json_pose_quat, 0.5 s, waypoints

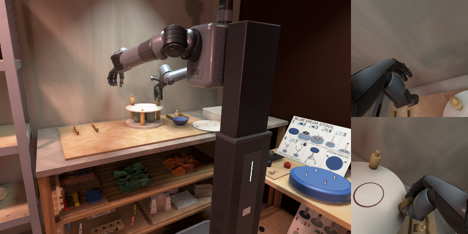R 644 16 978, 3 0 -100, 99 -16 3, 21, tips 17 27 123, 25 64 125, 6 65 125, -14 58 121. L 769 255 1075, 1 1 -100, -94 -34 -2, 49, tips 17 -14 123, 27 -80 124, 6 -79 124, -16 -80 121. Base. Camera -696 681 1240, 83 -50 -25, -51 -86 2
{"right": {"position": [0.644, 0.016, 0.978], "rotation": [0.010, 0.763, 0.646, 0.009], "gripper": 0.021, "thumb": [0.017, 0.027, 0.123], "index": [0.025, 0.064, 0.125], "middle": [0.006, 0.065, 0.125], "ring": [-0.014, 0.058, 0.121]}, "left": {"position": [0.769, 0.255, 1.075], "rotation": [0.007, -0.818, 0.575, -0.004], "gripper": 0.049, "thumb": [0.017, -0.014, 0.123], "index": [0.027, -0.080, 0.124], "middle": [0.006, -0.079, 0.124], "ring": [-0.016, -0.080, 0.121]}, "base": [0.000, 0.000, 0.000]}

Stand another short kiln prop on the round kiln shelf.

{"right": {"position": [0.643, 0.011, 1.001], "gripper": 0.037, "thumb": [0.017, 0.018, 0.123], "index": [0.026, 0.075, 0.125], "middle": [0.006, 0.075, 0.125], "ring": [-0.015, 0.070, 0.121]}, "left": {"position": [0.768, 0.299, 1.075], "rotation": [0.005, -0.818, 0.575, -0.001], "index": [0.026, -0.080, 0.124], "middle": [0.006, -0.080, 0.124]}}
